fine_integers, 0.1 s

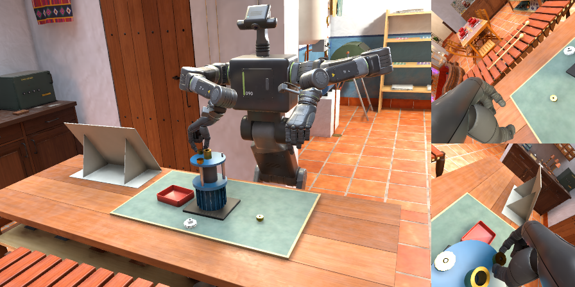R 537 -43 1070, 0 0 -100, 1 -100 0, 10, tips 16 29 124, 16 64 125, 7 44 73, -10 40 65, -21 39 58. L 534 312 1113, 0 0 -100, -99 15 0, 21, tips 14 -22 124, 15 -73 126, 6 -43 73, -10 -41 66, -21 -39 59. Base. Camera 1572 613 1519, -82 -47 -33, -47 88 -7
53731,-4270,106968,-31381,-151,-27,1003,1556,2893,12396,1563,6381,12517,658,4411,7277,-984,4024,6454,-2135,3932,5821,53354,31181,111333,20484,-23778,17,2101,1446,-2187,12446,1503,-7270,12578,594,-4306,7345,-961,-4053,6574,-2112,-3903,5927,0,0,0

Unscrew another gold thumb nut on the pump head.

53747,-4238,106960,-30670,-6673,4,0,1659,3874,12170,1638,5340,12226,658,4411,6977,-984,4024,6154,-2117,3930,5628,53368,31227,111312,20483,-23772,17,2066,1458,-2176,12448,1491,-7138,12569,584,-4319,7333,-966,-4051,6551,-2090,-3901,5926,-4,18,1
